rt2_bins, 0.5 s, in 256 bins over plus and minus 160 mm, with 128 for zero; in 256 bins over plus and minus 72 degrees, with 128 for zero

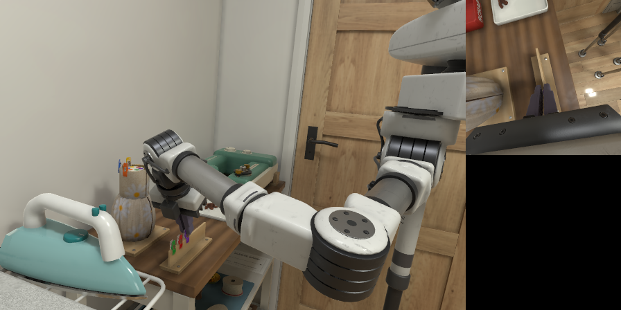R 701 -51 75, -16 -42 -89, -93 37 0, 5. Camera 618 629 401, -2 -98 -21, -100 0 7

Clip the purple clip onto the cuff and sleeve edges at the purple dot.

0 145 117 178 128 128 140 246
